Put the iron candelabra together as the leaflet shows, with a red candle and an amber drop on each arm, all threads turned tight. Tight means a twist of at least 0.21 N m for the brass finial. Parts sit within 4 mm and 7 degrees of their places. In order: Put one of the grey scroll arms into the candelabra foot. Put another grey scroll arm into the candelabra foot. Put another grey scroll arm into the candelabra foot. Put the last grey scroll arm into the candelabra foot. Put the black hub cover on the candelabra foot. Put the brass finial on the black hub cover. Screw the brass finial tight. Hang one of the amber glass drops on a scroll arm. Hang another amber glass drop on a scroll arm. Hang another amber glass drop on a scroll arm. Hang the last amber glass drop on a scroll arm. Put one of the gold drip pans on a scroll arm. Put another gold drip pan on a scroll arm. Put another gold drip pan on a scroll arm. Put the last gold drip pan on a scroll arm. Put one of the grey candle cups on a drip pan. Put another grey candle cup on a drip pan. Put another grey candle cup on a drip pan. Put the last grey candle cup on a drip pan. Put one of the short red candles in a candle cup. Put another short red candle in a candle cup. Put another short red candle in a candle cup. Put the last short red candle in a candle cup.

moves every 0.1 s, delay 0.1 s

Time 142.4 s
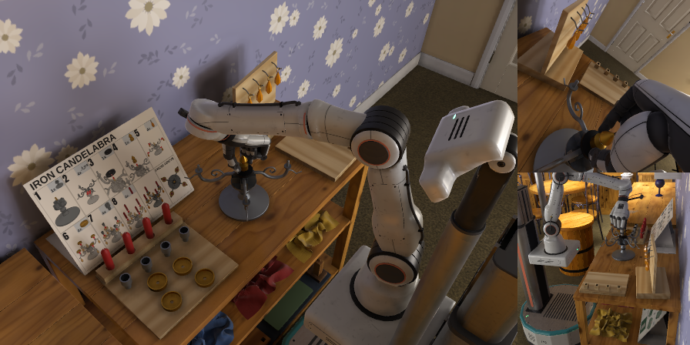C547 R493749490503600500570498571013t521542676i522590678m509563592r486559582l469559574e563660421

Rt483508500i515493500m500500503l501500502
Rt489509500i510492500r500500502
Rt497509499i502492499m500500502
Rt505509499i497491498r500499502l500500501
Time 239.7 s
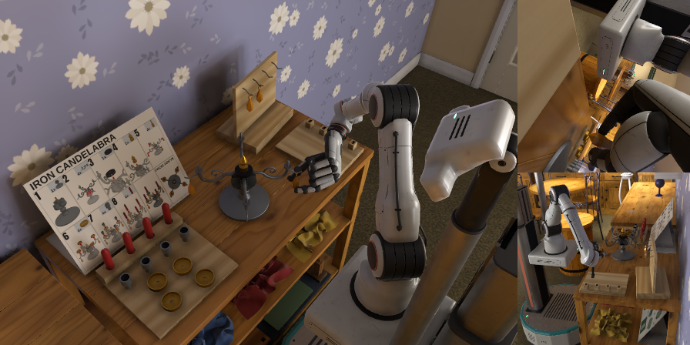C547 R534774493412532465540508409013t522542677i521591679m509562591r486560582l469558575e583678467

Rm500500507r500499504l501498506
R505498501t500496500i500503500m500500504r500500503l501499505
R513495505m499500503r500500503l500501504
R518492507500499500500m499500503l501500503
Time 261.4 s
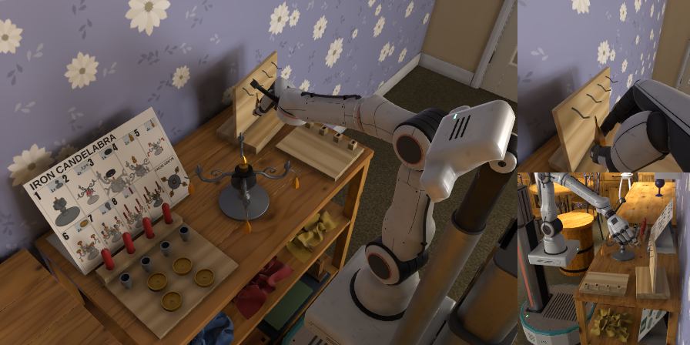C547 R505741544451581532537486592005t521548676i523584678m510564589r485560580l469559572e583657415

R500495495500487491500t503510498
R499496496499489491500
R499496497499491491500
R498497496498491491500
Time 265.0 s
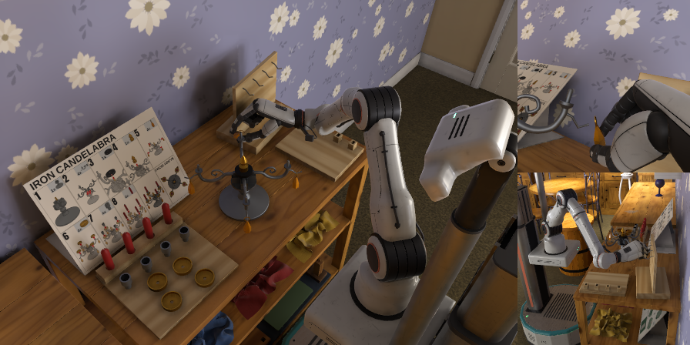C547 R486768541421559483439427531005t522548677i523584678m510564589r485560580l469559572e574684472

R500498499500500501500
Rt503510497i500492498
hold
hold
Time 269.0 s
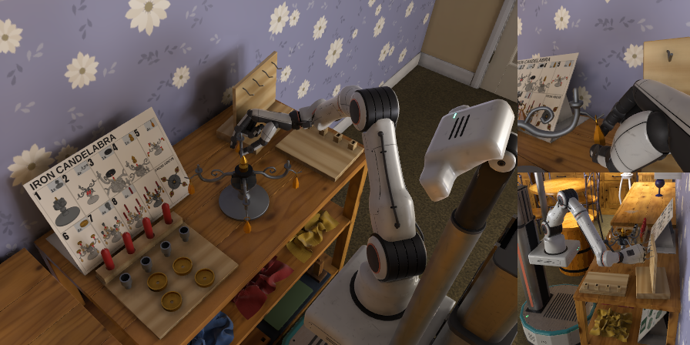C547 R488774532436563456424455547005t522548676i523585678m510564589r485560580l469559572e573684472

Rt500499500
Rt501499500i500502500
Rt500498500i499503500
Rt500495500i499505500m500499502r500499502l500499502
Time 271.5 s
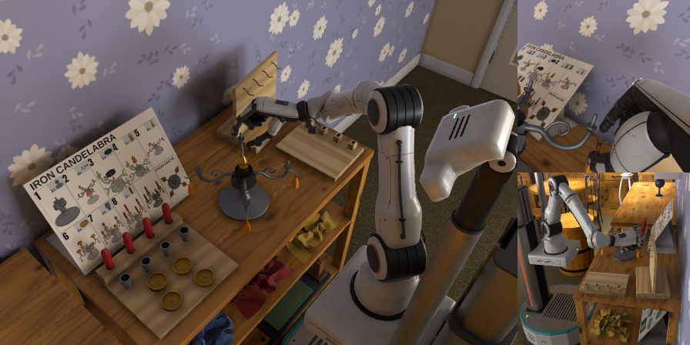C547 R492759528438577486423444530021t521537676i522597678m509561605r486557594l470555585e578667451

Rt499479503i502520503m499502527
Rt500466502i507538501m497531558
Rt500457498i507540498m496576562
Rt501469496i508527496m501572538
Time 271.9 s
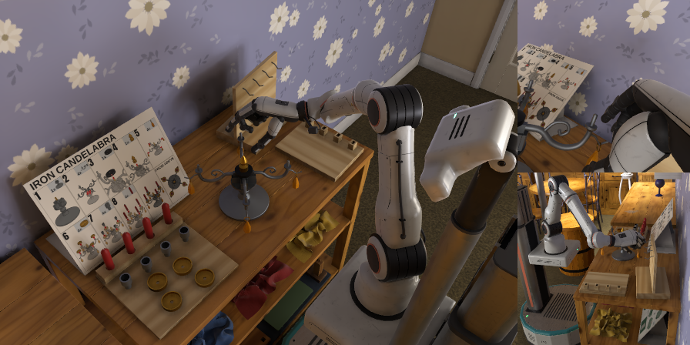C547 R492759528438577486423444530074t521509679i526629681m506579656r486557594l470555585e578667451

Ri506513497m503545509
Rm503521500
hold
hold
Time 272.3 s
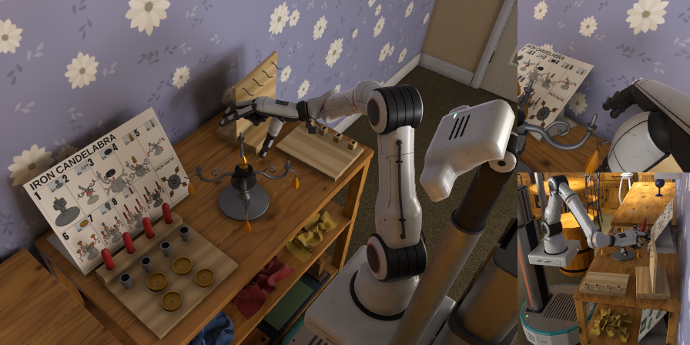C547 R492759528438577486423444530136t522485675i533648677m508645678r486557594l470555585e578667451

R500489499t500502501i500494501m500497500
R500477497500501499500t500507501i500488501m500490500
R498464493499503496500t500513501i500486500m500489499
R496457488499505493500t500513501i500488500m500489500
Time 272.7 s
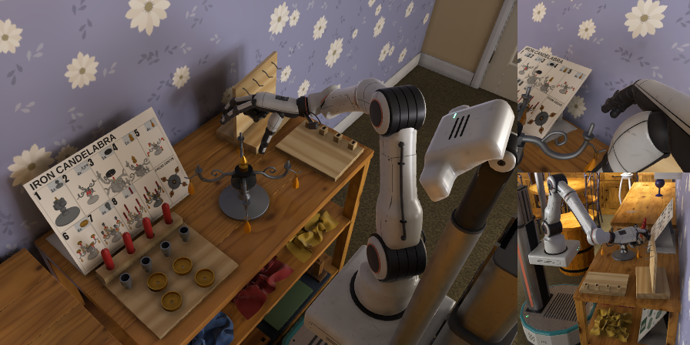C547 R492753527439578487423445532129t522489676i533638678m509641678r486557594l470555585e578666449

R494458482499507491500i500488500m500488500
R493465478498509490500i500487500m500488500
R491473477498509489500t500503498i500488500m500488500
R491479477498510489500t500509499i500488500m500488500
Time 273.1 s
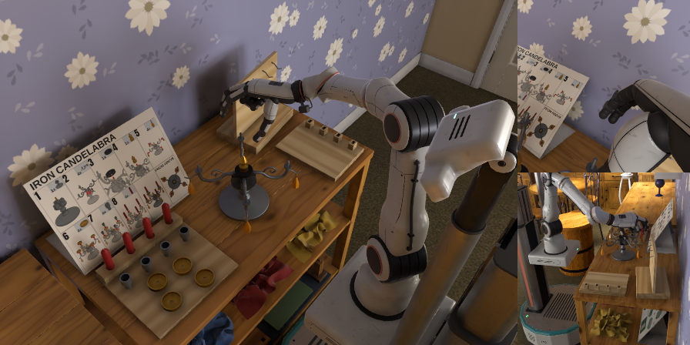C547 R490739521448585490420455541103t522501677i533623678m508627678r486557594l470555585e581659429

R492484479498510491500t500511500i500489500m501488500
R493487480497509492500t499512500i500495500m501489500
R493491481497509493500t499512500i500496500m500495500
R493493482497509493500t500511500m500496500
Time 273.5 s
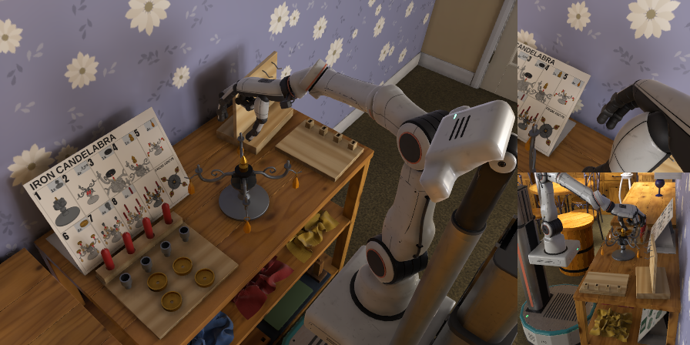C547 R486732511461592493422471556074t521514677i533610678m509610678r486557594l470555585e585657414

R494494482497508494500t501500500
R494495483498507494500t500502500i500497500m500496500r500500498l500501498
R494497484497507495500t500504500i501500500m500499500r499500500l501500500
R494497484497508495500t500504500i500499500m500499500r499500500
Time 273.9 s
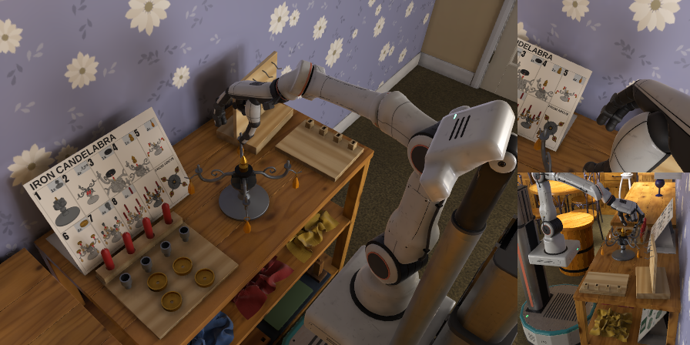C547 R484730504469595494427480566065t522520677i533607678m509607678r486557593l470556583e589656407

R494498484497508495500t500507499i500498499m500498499r500500498l500500499
R494498484497507495500t500501500i500501500m500501500r501500501l500500501
R494500484497508495500l500500501
R494500483496508495500
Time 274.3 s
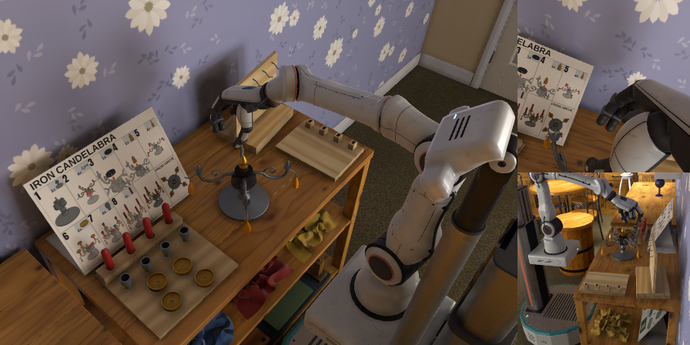C547 R481729497475597493435489575060t522525676i534607678m509607678r486557593l470555584e591657405

R494500481496509496500m500501500
R493501480496510496500
R492502478496511495500
R491504476495512494500
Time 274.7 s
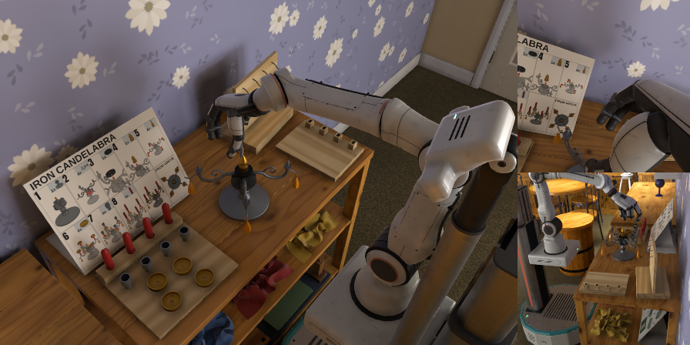C547 R478730489480598491446497584062t521524677i534608678m509608678r486557594l470555585e593657404

R490505472494514494500
R489507468494516495500
R488509465494518495500
R487511461493520495500
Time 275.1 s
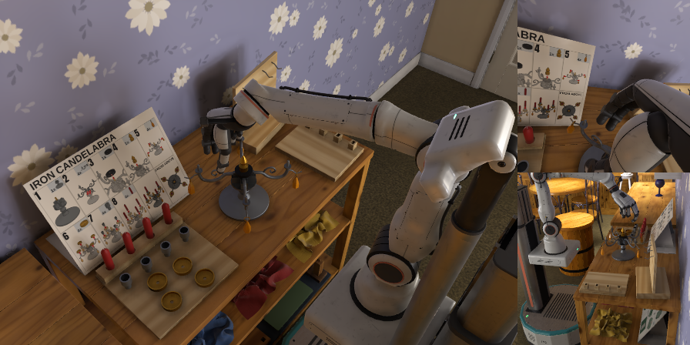C547 R474733476485598487467507594062t521524677i534608678m509608678r486557594l470555585e592656407

R486514457493521495500
R485517455493522495500
R484521452494524496500
R483523448495526496500
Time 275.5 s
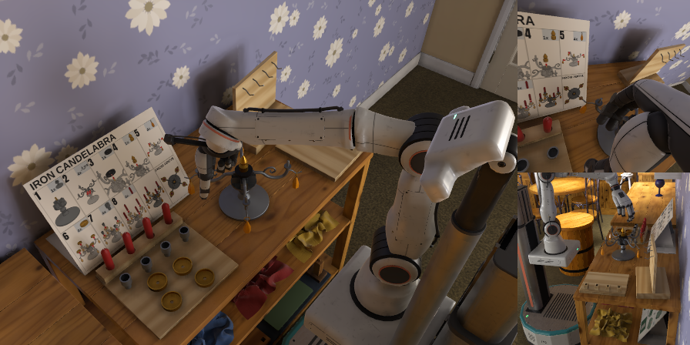C547 R467739457486598484502516599062t521524677i534608678m509608678r486557594l470555585e583656411

R483525446495527496500
R483527447496527496500
R484529448498526495500
R485529450499525495500
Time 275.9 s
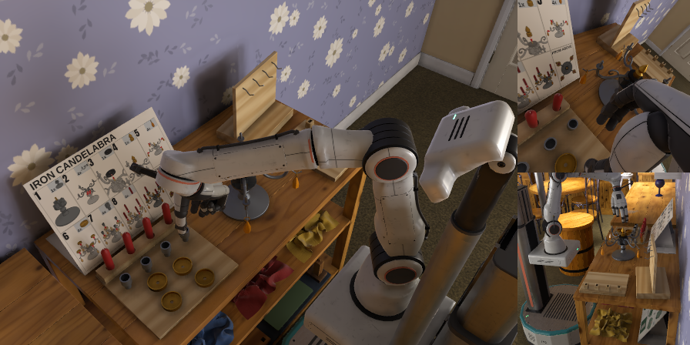C547 R460748437484598487538518591062t522524677i534608678m509608678r486557594l470555585e564659410

R486528454499523495500
R487527458499521494500
R488527461500519494500
R488527465501517494500
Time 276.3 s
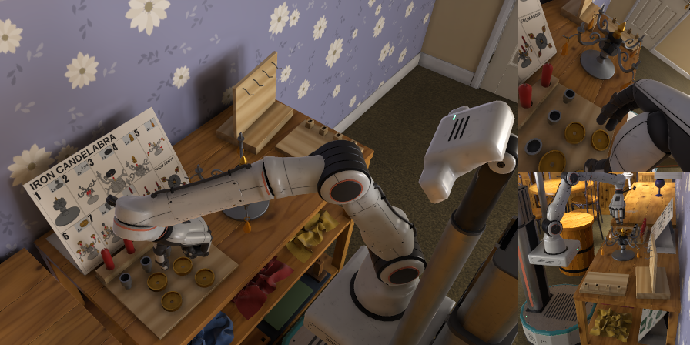C547 R453761415489599496572511569062t522524677i534608678m509608678r486557594l470555585e542669405

R489527469500515493500
R491527472500514493500
R494525480500510495500
R496519489499505497500
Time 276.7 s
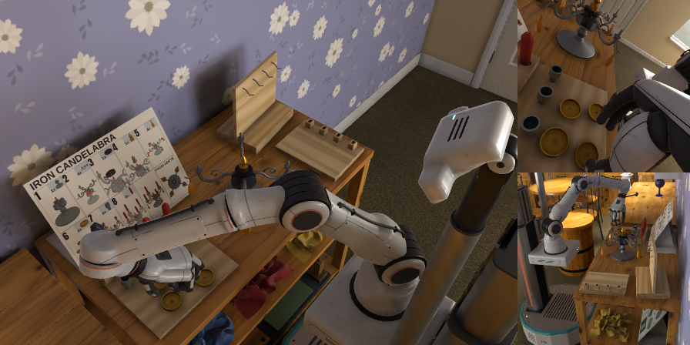C547 R448772402499600501586501551062t522524677i534608678m509608678r486557594l470555585e524683399

R499510495
R501503499498501500500
hold
hold
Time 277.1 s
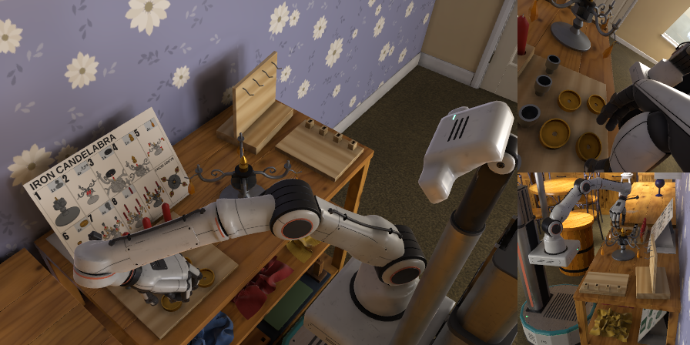C547 R448776400501600501588499548062t522524677i534608678m509608678r486557594l470555585e520688398

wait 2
R501500501
hold
R502499501
R502499501
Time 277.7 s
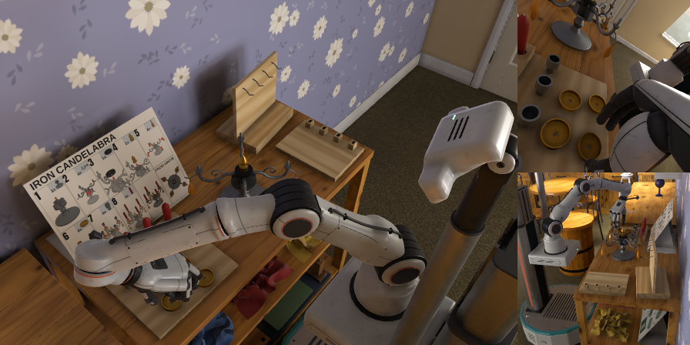C547 R448777401500600500588500548062t522524677i534608678m509608678r486557594l470555585e520688398

hold
hold
R500508499
R500516499
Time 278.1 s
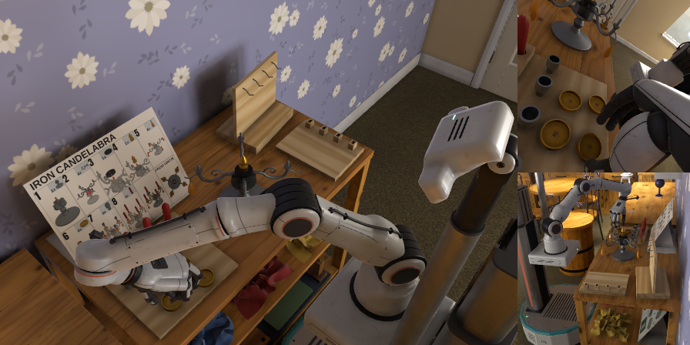C547 R448777401500600500588500548062t522524677i534608678m509608678r486557594l470555585e520688398

R500519499
R500515500501500500500
R501508500
hold
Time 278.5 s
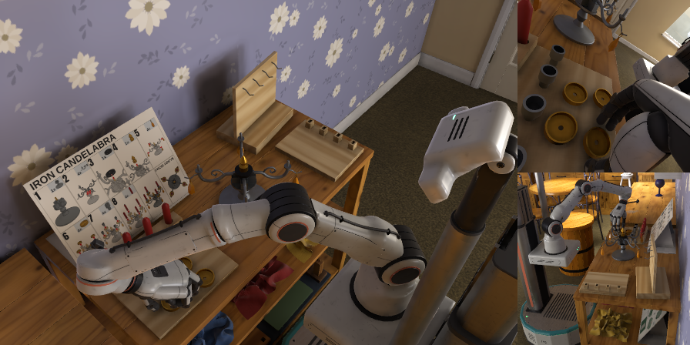C547 R447784400501600500588499548062t522524677i534608678m509608678r486557594l470555585e518691397

hold
Rt500503500i500497500m500497500
Rt500505500i500495500m500495500
Rt500505500i500495500m500495500
Rt500505500i500495500m500495500
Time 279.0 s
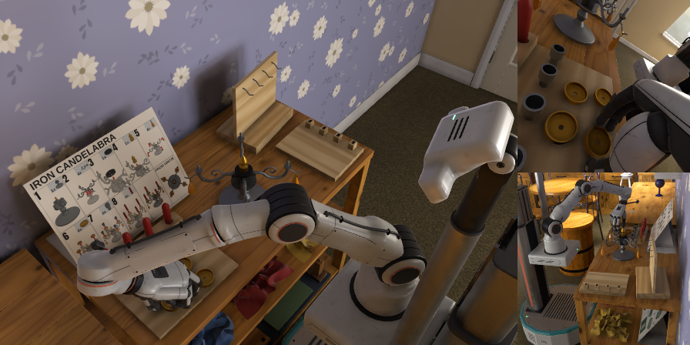C547 R447785400501600501588499548059t522526677i534606678m509606678r486557594l470555585e518691397

Rt500504500i500495500m500495500
Rt500504500i500495500m500495500
Rt500501500i500499500m499500500
Rt500505499i500499499m500499499r500500498l501500499
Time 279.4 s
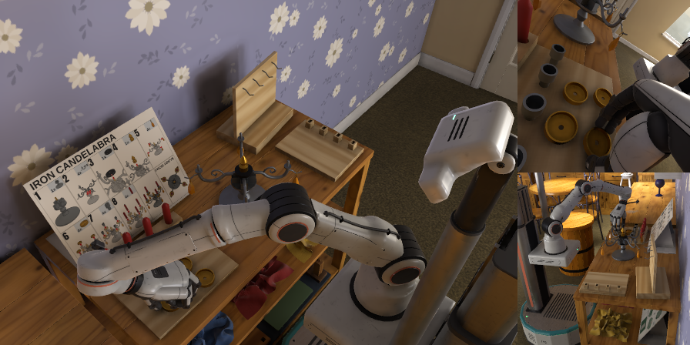C547 R447785400501600501588499548048t522530677i534599678m509600678r486557594l470555585e518691397

Rt500509498i499498499m500497499r500500496l501500496
Rt500510498i499496499m500496499r500500496
Rr500500496l501501496
Ri500494499m500494498r499500496l501501496
Rr499500496
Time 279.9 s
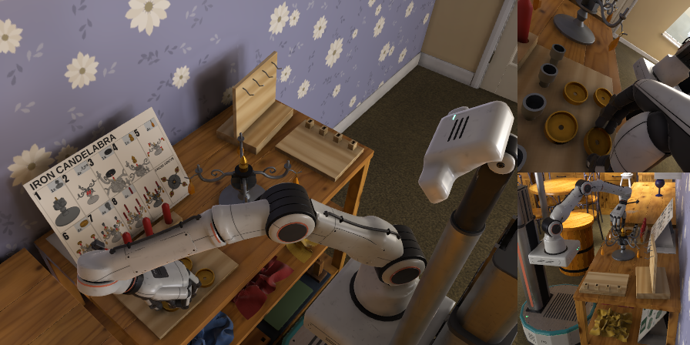C547 R447785400501600501588499548047t521532676i533600678m509600678r486557590l470556581e518691397

Rt501509499m500495499r500501496l500501497
Rr500501496l500501497
R501497501
R501489503500499500500t501510498i499496499r500501496l500501497
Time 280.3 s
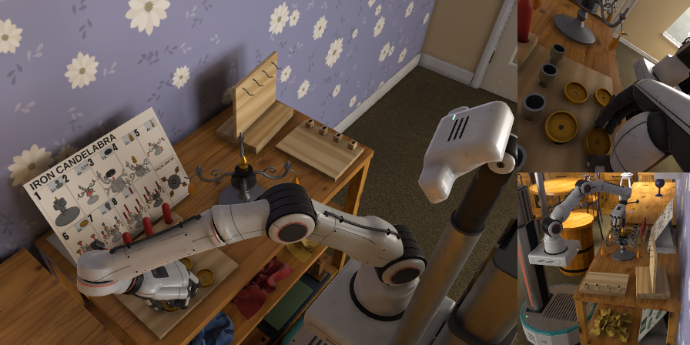C547 R447785400501600501588499548046t521532677i534599678m509600678r486557584l470557576e518691397

R502478507
R504468520500497500500
R506462535500495500500r499502499l500501499
R508460546500493499500
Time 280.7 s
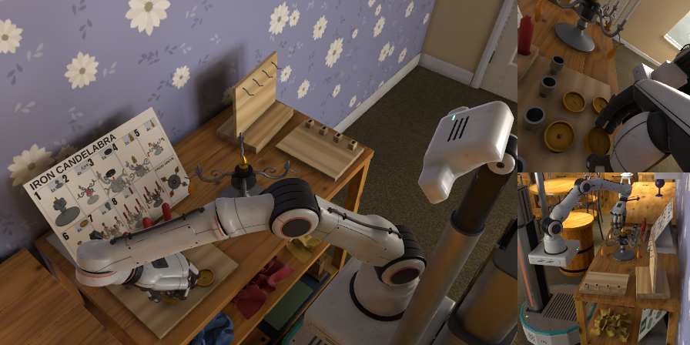C547 R448777405501600501587499550046t521532677i534599678m509600678r486558581l469558573e521687399

R508463550500492499500
R508466554501492499500r500502499
R509468555501492499500
R509470556501492499500
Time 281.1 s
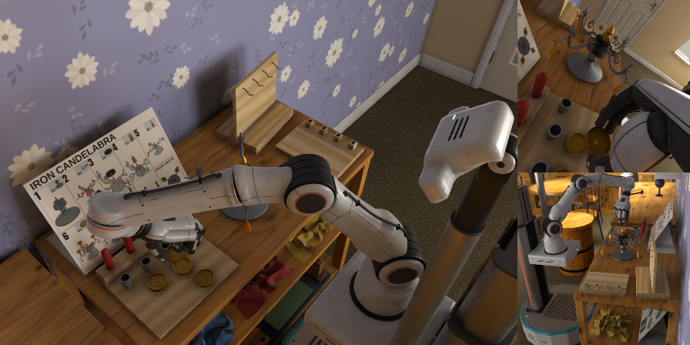C547 R451760426501600500580499560046t521532676i534599678m509600678r486560580l469559573e529678407

R509471557501492499500
R509473559501491500500
R509474560501491500500
R509477560502491500500
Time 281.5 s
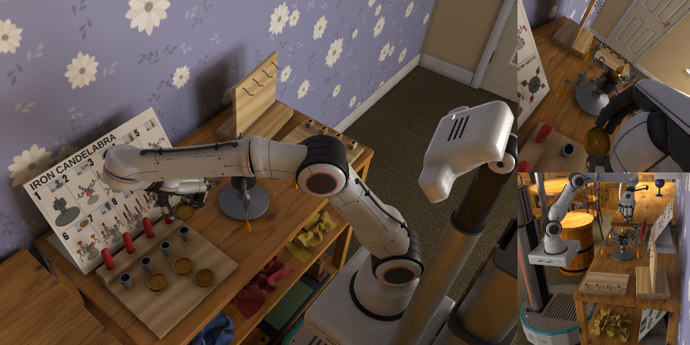C547 R455748451502600499572499570046t521532676i534599678m509600678r486561579l469559572e536673415

R509479560502491500500
R509485557501491499500
R508492551501492500500
R506502535502495500500
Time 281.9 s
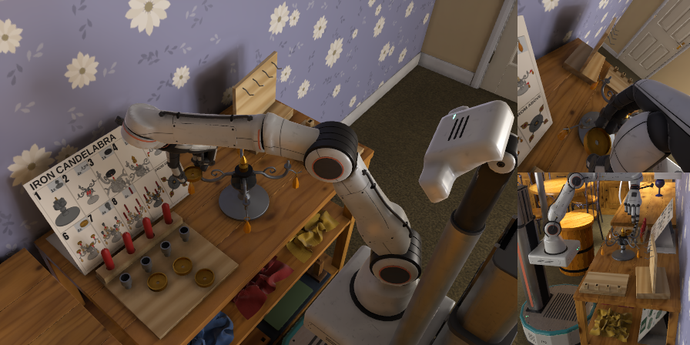C547 R458740476503600499561499579046t521532676i534599678m509600678r486561579l469559572e540671422

R504508519502497500500
R502507507
R501502502
R501500500
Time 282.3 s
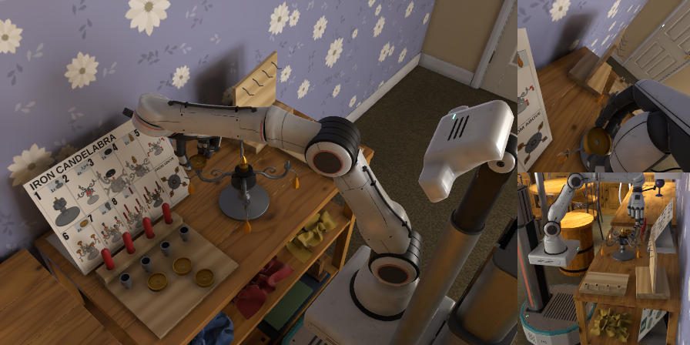C547 R460742487504600500557498582046t521532676i534599678m509600678r486561579l469559572e541671425

hold
hold
hold
R502500501
R502502501499500500500
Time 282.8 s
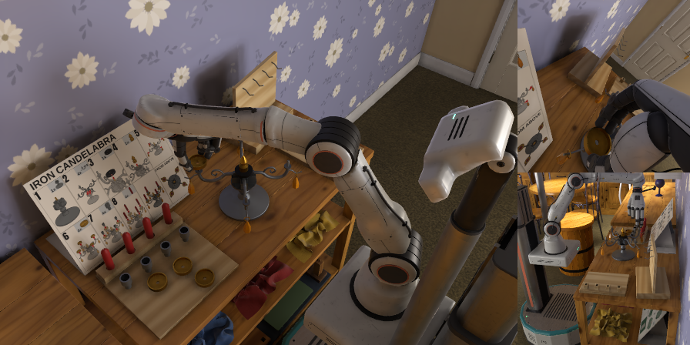C547 R460742487504600501557497582046t521532676i534599678m509600678r486561579l469559572e541671425

R502503501
R501502501
R501502500
R501502500
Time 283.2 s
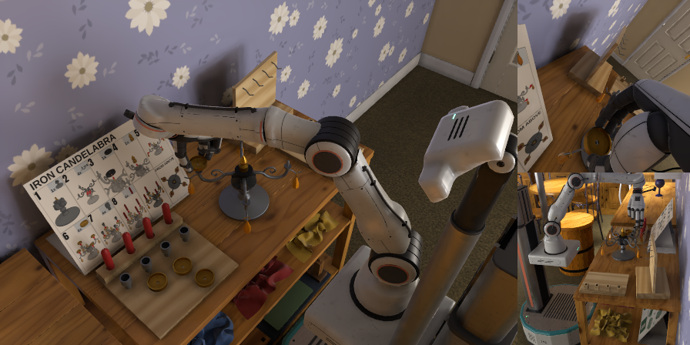C547 R460744487504600500557498582046t521532676i534599678m509600678r486561579l469559572e541671425

R502503500
R502503500
R502504500
R501504500
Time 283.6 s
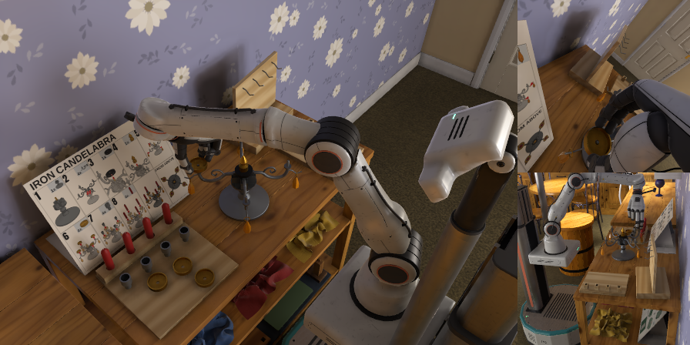C547 R460745487504600500557498582046t521532676i534599678m509600678r486561579l469559572e541671425

R501504500
R501504500
R502504500
R502504500
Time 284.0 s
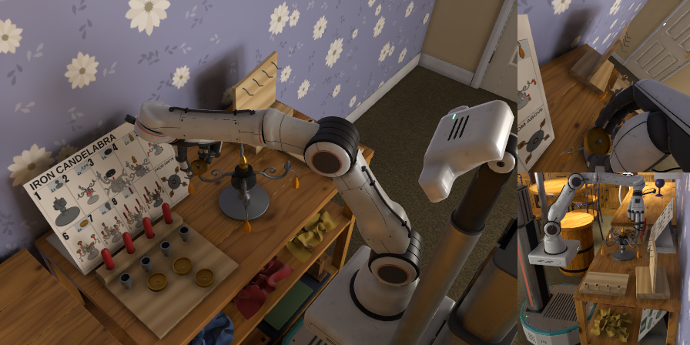C547 R460748487504600500557498582046t521532676i534599678m509600678r486561579l469559572e541671425

R502502500
hold
R501499500
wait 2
Rt501505499i500498500m500497499
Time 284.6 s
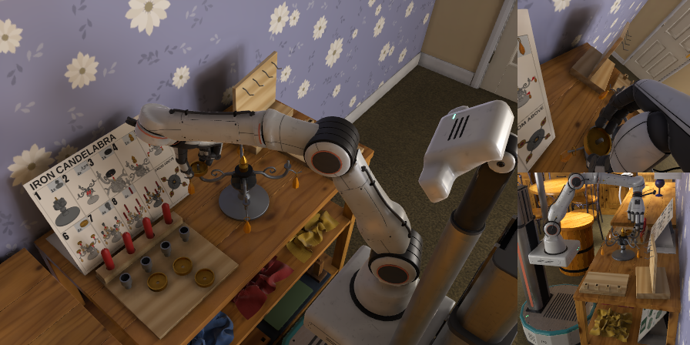C547 R460749487504600500557498582046t521532676i534599678m509600678r486561579l469559572e541671425

Rt500501500i500499500m500499500
Rt500499500i500501500m500501500
Rt500499500i500502500m500502500
Rt500498500i500503500m500503500
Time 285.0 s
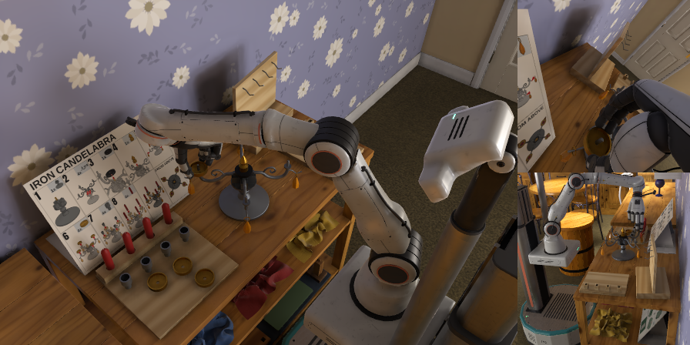C547 R460749487504600500557498582048t522530677i534600678m509600678r486561579l469559572e541671425

Rt500497500i500503500m500503500
Rt500495500i500505500m500506500r500497504l501498503
Ri500505500r500495505l501497505
Rr500500507l501497508
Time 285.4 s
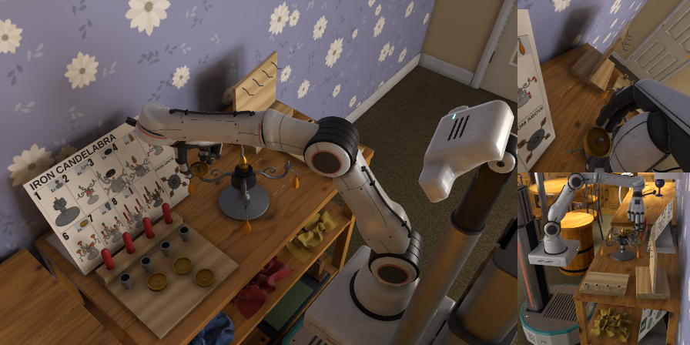C547 R460749487504600500557498582056t521527677i534604678m509605678r486560581l469559573e541671425

Rr500499505
R502494500l501499505
R502483500r500500503
R501474496500501500500r500501504l500500503
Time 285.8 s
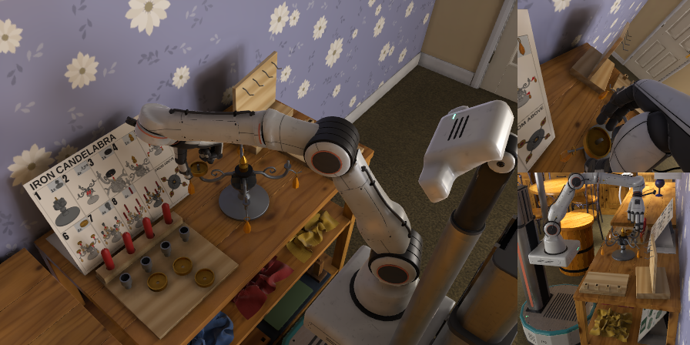C547 R460748487504600500557498582062t521525677i534608678m509608678r486557588l470555581e541671425

R499472488500504500500r500500503
R497481476500508500500r500500503
R496496461500512500500r500499502
R495512451500514500500
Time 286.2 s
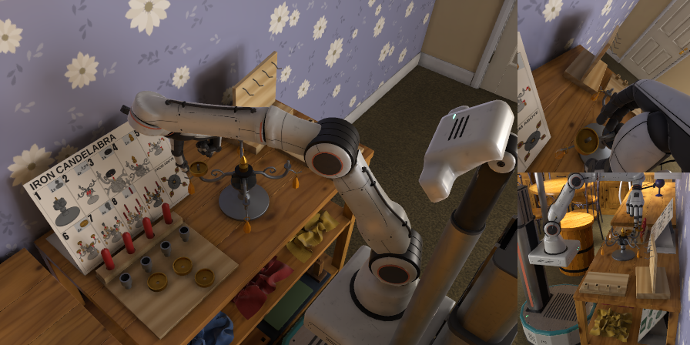C547 R459738482503600500562498578062t521525677i534608678m509608678r486558592l469555584e540671423

R494524446499516501500
R494532446499517500500
R495536447499516500500
R495539448499515500500
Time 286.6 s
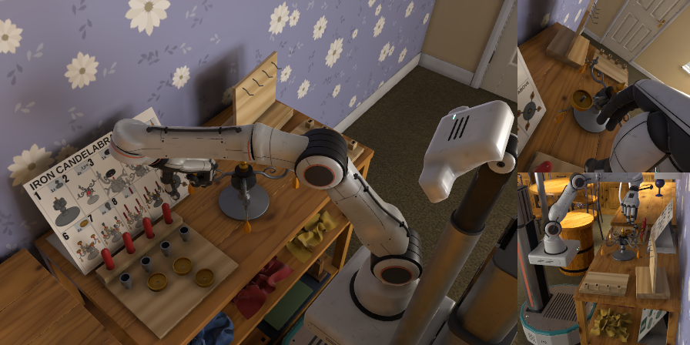C547 R456747460502600500579498562062t522525677i534608678m509608678r486557594l469555584e534675418

R495540450499515500500
R496541453499515501500
R496541458499513501500
R498535467499510501500
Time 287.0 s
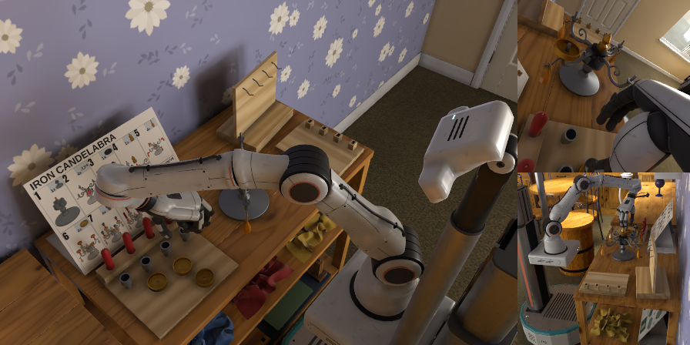C547 R453764438501600501591498542062t522525677i534608678m509608678r486557594l469555584e526681413

R499527478499507500500
R500515489
R501507495498501501500
hold
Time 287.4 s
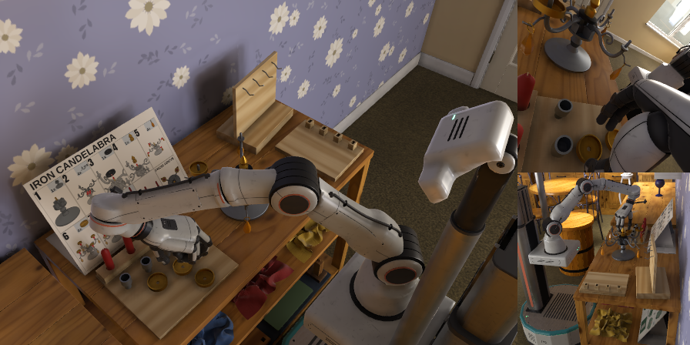C547 R452776428502600501595498532062t522525677i534608678m509608678r486557594l469555584e521686411

hold
hold
R501508500
R501517500
